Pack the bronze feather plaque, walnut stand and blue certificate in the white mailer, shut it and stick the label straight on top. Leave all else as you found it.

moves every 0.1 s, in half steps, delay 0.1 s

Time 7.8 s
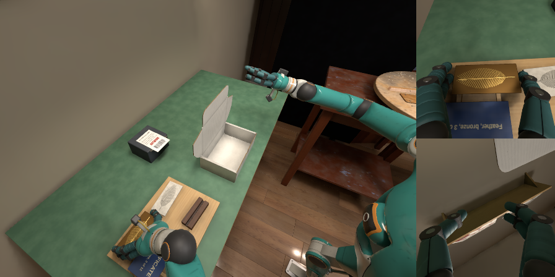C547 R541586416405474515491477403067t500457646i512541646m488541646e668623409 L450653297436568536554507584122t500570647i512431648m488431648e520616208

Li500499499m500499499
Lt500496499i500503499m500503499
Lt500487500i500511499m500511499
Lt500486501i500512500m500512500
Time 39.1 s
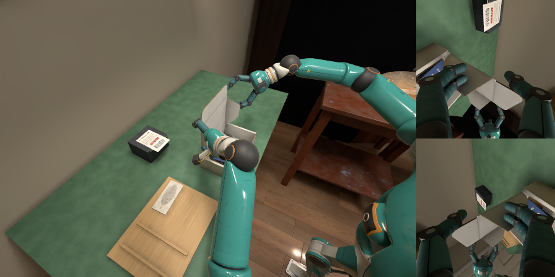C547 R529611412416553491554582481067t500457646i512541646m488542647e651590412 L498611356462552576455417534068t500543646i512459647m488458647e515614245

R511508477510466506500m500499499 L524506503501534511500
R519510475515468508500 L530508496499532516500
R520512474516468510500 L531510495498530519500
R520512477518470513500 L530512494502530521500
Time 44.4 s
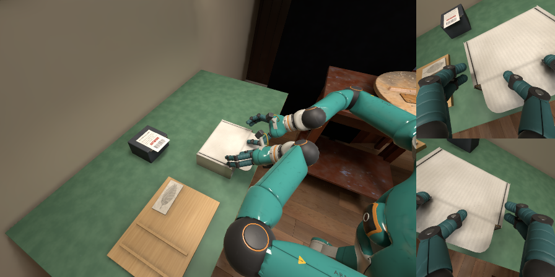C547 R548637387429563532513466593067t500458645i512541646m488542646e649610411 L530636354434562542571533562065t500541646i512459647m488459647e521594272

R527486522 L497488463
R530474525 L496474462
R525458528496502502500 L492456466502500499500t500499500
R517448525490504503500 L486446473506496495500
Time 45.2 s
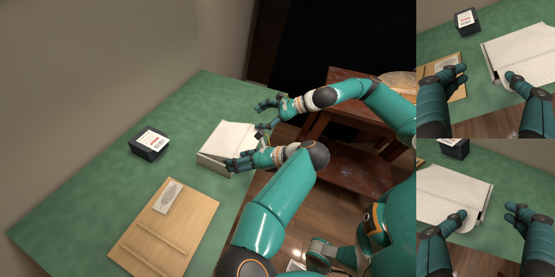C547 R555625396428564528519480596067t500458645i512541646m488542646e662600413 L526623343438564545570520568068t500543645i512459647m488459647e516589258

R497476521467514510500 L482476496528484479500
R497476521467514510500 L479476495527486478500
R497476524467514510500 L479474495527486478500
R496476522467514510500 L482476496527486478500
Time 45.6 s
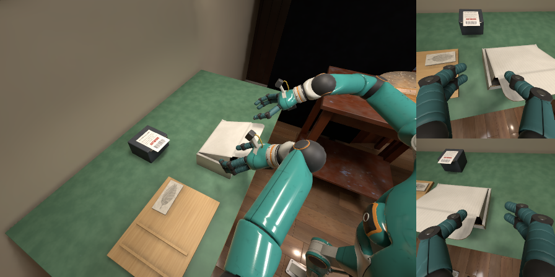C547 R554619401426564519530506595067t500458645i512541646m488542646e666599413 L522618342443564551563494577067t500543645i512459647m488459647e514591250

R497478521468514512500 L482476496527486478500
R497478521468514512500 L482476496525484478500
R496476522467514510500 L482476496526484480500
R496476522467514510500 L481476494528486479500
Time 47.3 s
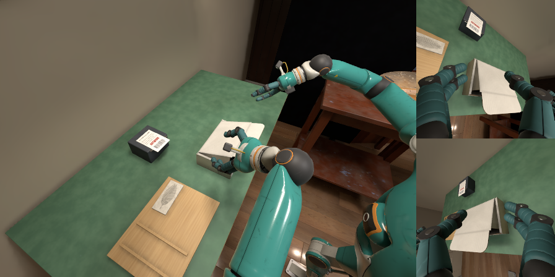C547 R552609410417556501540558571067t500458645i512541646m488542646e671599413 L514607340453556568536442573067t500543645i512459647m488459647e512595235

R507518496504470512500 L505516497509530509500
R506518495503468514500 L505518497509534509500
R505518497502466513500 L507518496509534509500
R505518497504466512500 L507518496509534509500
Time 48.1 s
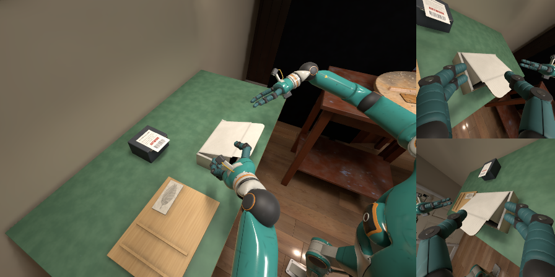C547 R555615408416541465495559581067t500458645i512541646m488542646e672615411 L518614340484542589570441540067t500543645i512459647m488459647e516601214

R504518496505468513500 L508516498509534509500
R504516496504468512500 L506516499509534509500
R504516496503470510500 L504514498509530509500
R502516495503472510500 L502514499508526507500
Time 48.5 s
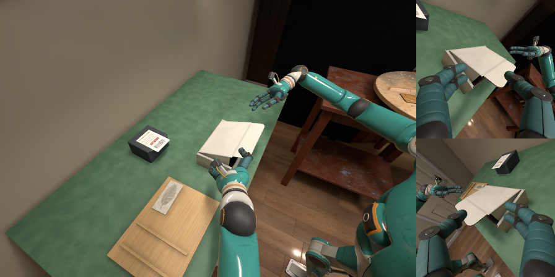C547 R556619406425534443467555577067t500458645i512541646m488542646e665622409 L520618339506534594582445514067t500543645i512459647m488459647e517599209

R497518490503476510500 L505518506508524507500
R487526482502480508500 L510524520507522505500
R478532473503486505500 L512532532504516504500
R471532470504494503500 L514534540501508506500
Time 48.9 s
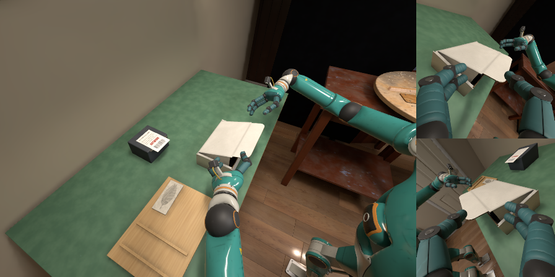C547 R556623404432530433452551571067t500458645i512541646m488542646e657626408 L521621341519530593585448499067t500543645i512459647m488459647e517607212

R473528469505500502500 L514528540499502507500
R482520473508502503500 L513518529497498508500
R491510482507502501500 L508512516496498506500
R498504492 L505504506497498504500
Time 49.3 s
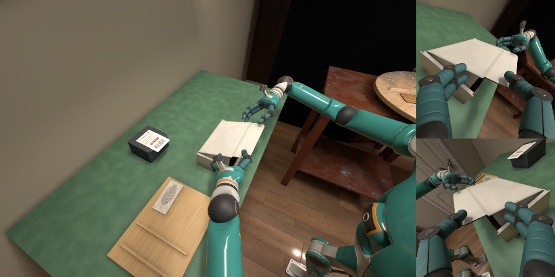C547 R550630397433532433449547572067t500458645i512541646m488542646e654630406 L524628349520532593588453497067t500543645i512459647m488459647e515611219

hold
hold
hold
R495502494501500502500 L504504507
R491504487 L507506514
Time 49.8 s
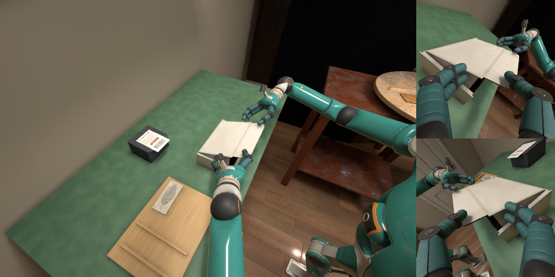C547 R550630396433532433450546573067t500458645i512541646m488542646e655630406 L525628350519533592589454498067t500543645i512459647m488459647e515609220

R488504481502502499500 L508502521499498503500
R485498479501502497500t500500501m500497501 L510494524498498501500
R486488485496502496500 L506484521501498493500m500505500e495486521
R485480492487504493500m500490501 L499478516502496486500m500510500e496490515
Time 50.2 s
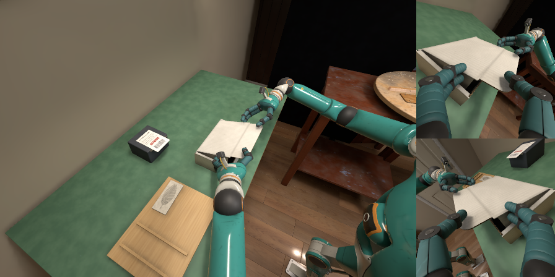C547 R548630394432534435452545575071t500458645i512541646m488549645e655630406 L525629352517535592589455501071t500543645i512459647m488450646e514607223

R484476495484504490500m500488501 L496474513502494481500m500513500
R483474497484504490500m500486501 L493472513502494481500m500514500
R483476497484506490500m500485501 L493472513500494482500m500515500
R481476498484506490500m500484501 L494472514500494482500m500516500
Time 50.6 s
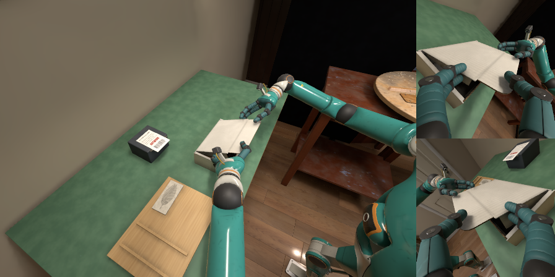C547 R546625395430534437460554573071t500458646i512541646m488549646e653627407 L523624354516533593583445506071t500543645i512459647m488451646e514605225

R481476498483506488500m500484501 L492472515502494481500m500517500
R482476500484504490500m500485501 L491474513500494482500t500499500i500501500m500508501
R486480498487504493500m500485500 L495480512500494487500t500495500i500503500m500505501
R488486495489502496500m500485499 L498484510502496490500t500492499i500506499m500506500
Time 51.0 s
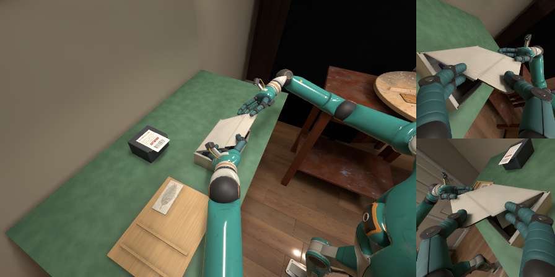C547 R543621397429534438468564570068t500457646i512541646m488545647e650624408 L520620356514533593576436511069t500543645i512459647m488455646e513602226

R492490493493500499500m500485499 Lt500494500i500505500m500506500
Lt500498500i500503500m500506500
Rt500500499m500486499 L504498503502502499500t500502500i500500501
Li500499500
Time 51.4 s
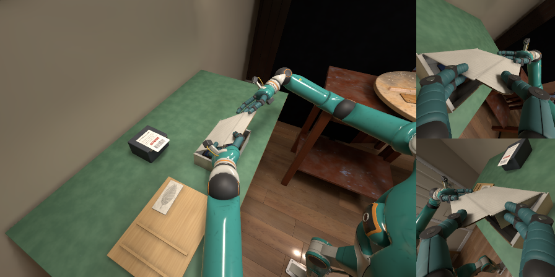C547 R541619397429533438473568568067t500457646i512541646m488542647e648623408 L519617357513533593572432514062t500537645i512462646m488455646e513601227

Lt500503500i500498500m500505500
Lt500503501
R498496492502496504500 L504500504502504504500m500504500
R498498492506492504500 L505500506499506507500i500498500
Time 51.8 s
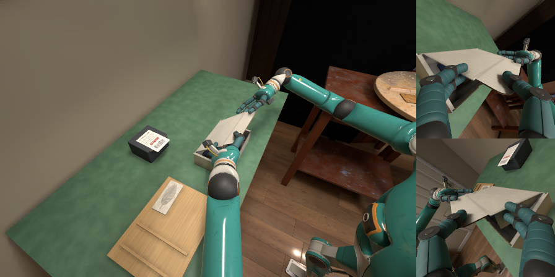C547 R541619397429533438473568568067t500457645i512541646m488541647e648623408 L519617357513533593572432514065t500540645i512461646m488455646e513601227

R497500490514488506500m500487498 L507504505496510515500t500501500
R496502488522486509500 L507506505496514522500t500501500
R497502486530486510500t500501500 L508506507494514528500
R498500483532486511500t500501501m500490499 L511504508491514531500
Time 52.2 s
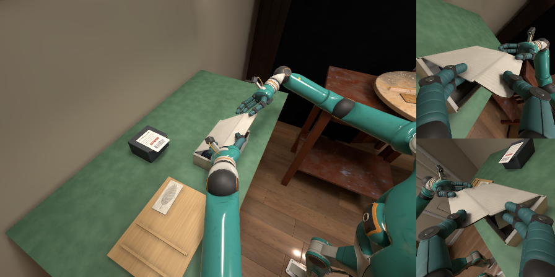C547 R541621396432539438466558574066t500457645i512541646m488539646e647622408 L520619357515539591581442511067t500541646i512460646m488454646e513601229

R500502482533492508500 L513502509488508533500
R500502482535498507500m500491499 L514502511486502534500
R498502483537500506500m500492499 L514500511485498537500
R497502481536502504500m500493500 L513502509483496538500
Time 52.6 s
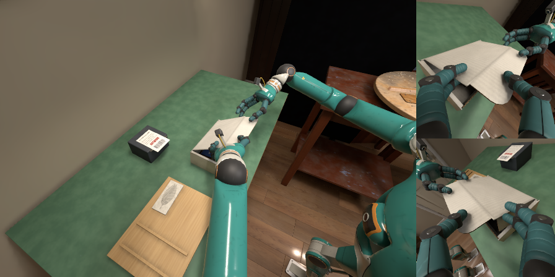C547 R541622394432551448461535585065t500458646i512541646m488538646e648619409 L522620358508551586592463513068t500541645i512460646m488453646e512596232

R496506484535508503500t500499500m500498501 L509504509482492536500t500499500m500506500
R499506489534512501500m500507501 L506506508480488532500t500496500i500502500m500507500
R500506491531512500500m500508500 L508506507481488530500t500495500i500503500
R498506492527512500500m500507500 L508504507484488526500t500491500i500506500
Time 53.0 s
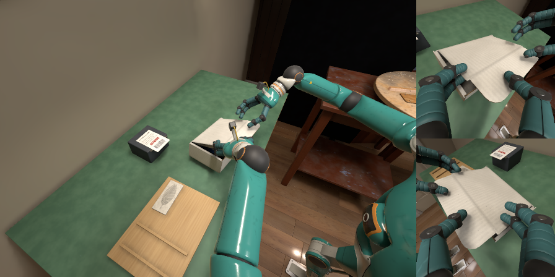C547 R541623392429561465465514593063t500458646i512541646m488535646e651614410 L523622359492561579596485522068t500542646i512460646m488455647e513591240

R499504494521510501500 L507504505488492520500t500497500i500501500
R500502496512506501500 L502504504493494513500t500505500i500496500m500499500
R499502498504502500500 Lt500507500
L500502500498500501500t500507500
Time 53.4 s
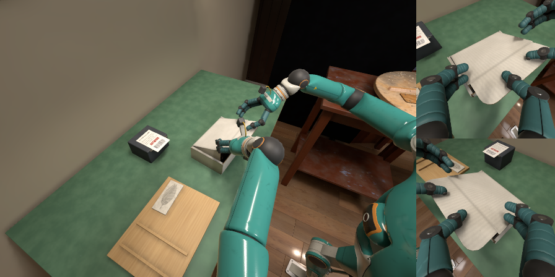C547 R540624391427565480472498596067t500457646i512541646m488541646e652611411 L524622361477565572596502529062t500539646i512461647m488460647e513588247

R500500500 Lt500505500
hold
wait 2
L502502499
hold
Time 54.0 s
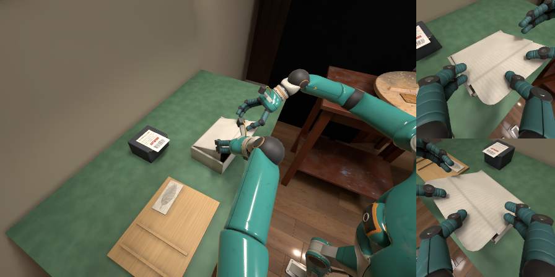C547 R540624391427565480472498596067t500457646i512541646m488541646e652611411 L524623361477566572596502529068t500544646i512459646m488459647e513588247

hold
Lt500500499
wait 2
R506496508 L495496491t500499500e500490491
R515494517 L491492482
R522494527496498500500 L487492479505506493500t500499501
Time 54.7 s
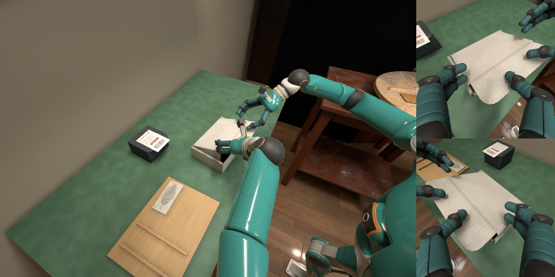C547 R541624391427565480472498596067t500457646i512541646m488541646e653611411 L523623360477566572596502529068t500544645i512459646m488459647e513587246

R524496530489496501500 L487496482512512483500
R516500523479496504500 L482504487515514477500
R508506516471494505500 L483506493519514475500
R505510513467492505500 L484508495519514475500
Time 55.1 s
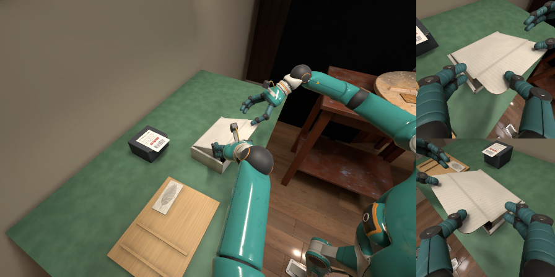C547 R545623397427562473470506595067t500457646i512541646m488541646e658612412 L521622356489562578597490522068t500543646i512459646m488459647e513589237

R505510513467492505500 L485506492519516475500
R504508512467492505500 L485506492519516475500
R504508512467492505500 L483508493519516475500
R504510512467492505500 L484508495519516475500
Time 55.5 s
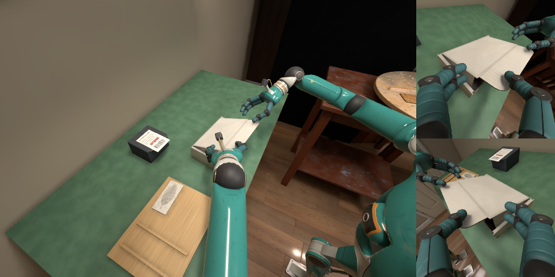C547 R546625399426550455464528589067t500457646i512541646m488541646e658619410 L518623355509551586595469508067t500543646i512459646m488459647e513596230

R504510512467492505500 L484508495520516474500
R503510510469492505500 L487508496520516477500
R502512508472494503500 L488510495519514479500
R501520502483496502500 L495516498513510487500
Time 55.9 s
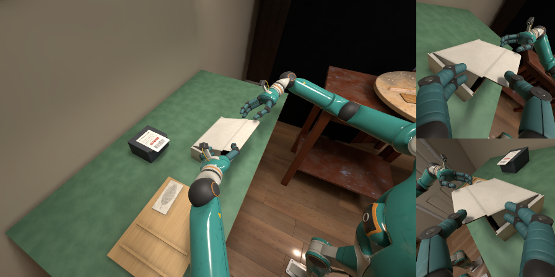C547 R547626401428534440458547577067t500457646i512541646m488541646e655626408 L515624354528535589587452492067t500543646i512459646m488459647e514611228

R497526495495498503500 L500524504
R491522487501500502500 L509522513501502502500
R487514479505502502500 L514514520500500504500
R487506479 L515506521500498504500
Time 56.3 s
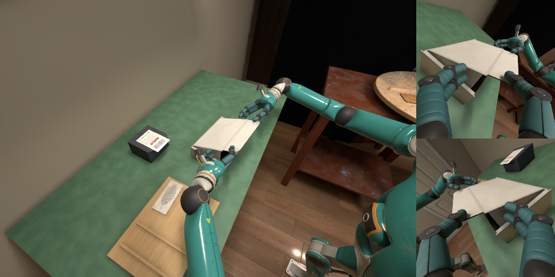C547 R547630400428528436455552573067t500457646i512541646m488541646e653630406 L515628355534528590584448485067t500543646i512459646m488459647e516619230

R488502481 L516502519
R486500476 L520502521
R485502474i500496501 L521502523500504500500i500505501m500503500
R486500476i500492502m500493501 Li500508502m500505500
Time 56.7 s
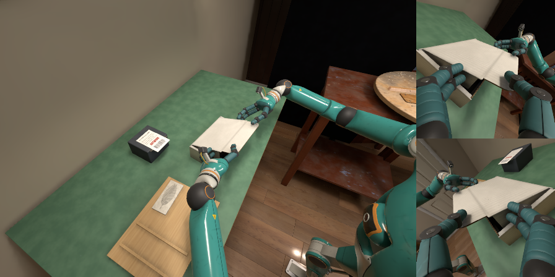C547 R545631398427530439457550576072t500457646i512546646m488546646e654631406 L516629357530529591586450487072t500543646i512453645m488455647e515618231

Ri500489502m500490501 Li500512502m500507500
Ri500487502m500488501 Li500516502m500508500
Ri500485502m500486500 Li500519502m500509500
Ri500483502m500485500 Li500521502m500509500
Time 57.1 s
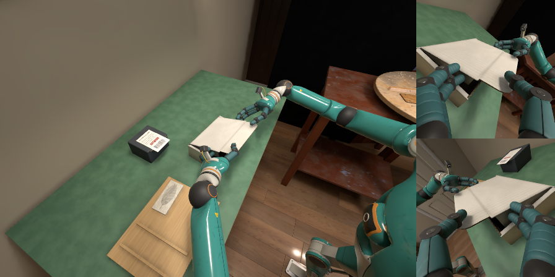C547 R544631398426531441459549577075t500457646i512550646m488549647e655631406 L516629358528531591587451489075t500543646i512448645m488454647e515617231

Ri500482501m500484499 Li500522502m500509500
Ri500481501m500484499 Li500523502m500509500
Ri500480501m500484499 Li500524501
Ri500480500m500484499 Li500525500m500508499
Ri500479500m500485499 Li500526499
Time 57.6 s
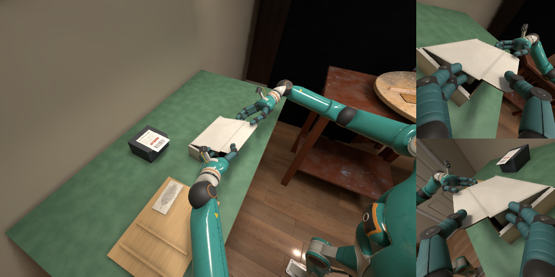C547 R544631398425531441460549577071t500457646i512547647m488544646e655630406 L515629358528531591587452490072t500543646i512451647m488458647e515616231

Rm500486499 Li500527499
R487496475494490501500i500480500 L525496519501510493500i500528499
R486490476493492499500i500480499 L523492520500508491500i500529499e499496525
R482482478491496496500 L521486523496504488500i500530498m500505500e497486524
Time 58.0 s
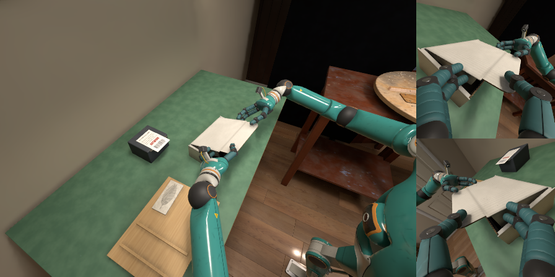C547 R544632398425532441460549577068t500457646i512544646m488540646e655630406 L515629358527531591587451491070t500543646i512452646m488460646e515616231

R479476477489500492500i500480499m500490499 L520480526495502485500m500504500
R478474478488500490500m500492500 L520478526492502484500i500530497m500502500
R477472480488500490500m500493500 L518474527495500485500i500530497
R476472483487500493500m500494500 L516476528496500484500i500531497m500500501
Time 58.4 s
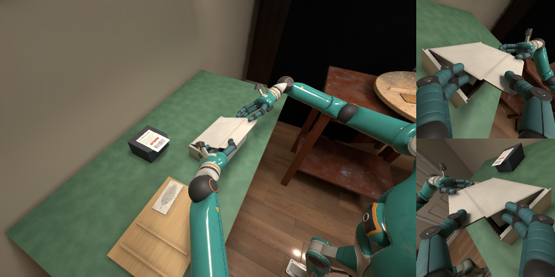C547 R542628399424535445469556577066t500457646i512542646m488538646e654626407 L514625359524534591583445499068t500543646i512454647m488462646e513609232

R474472484486500494500m500495500 L514476527498500483500i500532496
R473472487487500496500m500496500 L512476528498502483500i500533496m500499501
R473474487487500496500i500480499m500496500 L511476526498502483500i500533495m500499500
R477478485487500497500t500500499i500479499m500497500 L513478525499502485500i500533495m500499500
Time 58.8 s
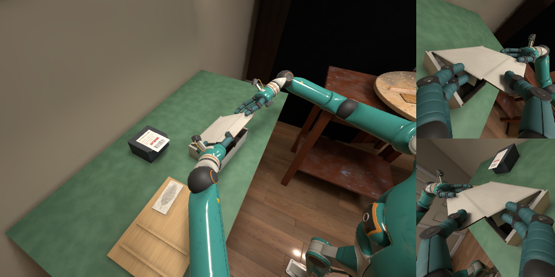C547 R539623400424537447479564574066t500457646i512543647m488538646e651622408 L511621362521537591578437508068t500543646i512455647m488461647e513603235

R480482483491498500500m500497501 L515482521501504488500i500534495m500499500
Ri500478499m500498501 L519488520503506492500i500534495m500499500
R487492479 Li500534494m500499500
Rt500500501i500477498m500499501 Li500534494m500499500
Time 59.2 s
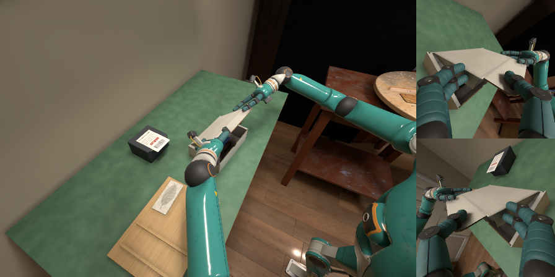C547 R537620402423538448485568572066t500458645i512544647m488539646e649620409 L509618363520538590573433512068t500543646i512456647m488460647e512601237

R489496479496492504500i500476498 Li500534494
Rt500499501m500499501 Lt500499500
Ri500475497m500500501 Li500534494
hold
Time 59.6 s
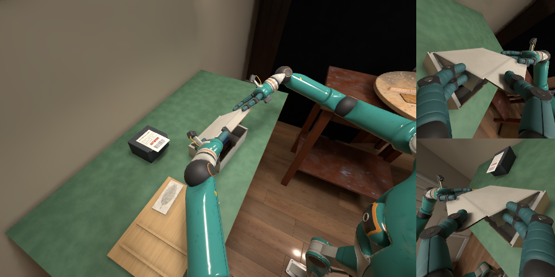C547 R537620402424538448485568572067t500458646i512544647m488539647e649619409 L509618363520538590573433513068t500543646i512457646m488459647e512601237

R491498478499490507500i500474496 L523494515508510498500
R494498479501488511500m500500499 L522494513512514501500
R495502480502482517500i500474496 L523498511515520508500
R496504479505476522500 L522500509520524512500t500499499
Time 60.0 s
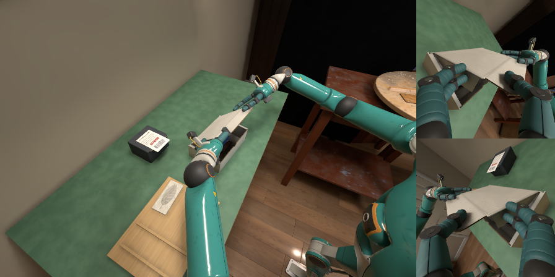C547 R537620402424538448484567572068t500457646i512543647m488540647e649620409 L509618363521538590573433511068t500543646i512458646m488459647e513602236

R496504479510472524500i500474496 L522502509519526515500i500532494
R495504478511470521500m500500501 L522502509515528517500
R493500477508474516500t500502500 L524500512512526514500t500498500i500527496
R492500475506480513500t500502499i500475497 L523498515509520509500i500524497
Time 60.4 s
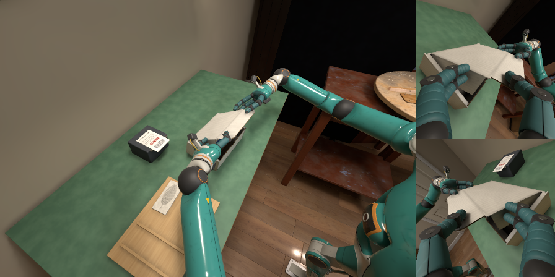C547 R539622403426533441466558574068t500456646i512542646m488541646e647623407 L509620361528532590582443495065t500544645i512465645m488459647e513610236

Lt500497500i500522498
Rt500502499i500476498 L526496516t500496500i500520499
Rt500503500 Li500518500
Ri500476499 Li500517500
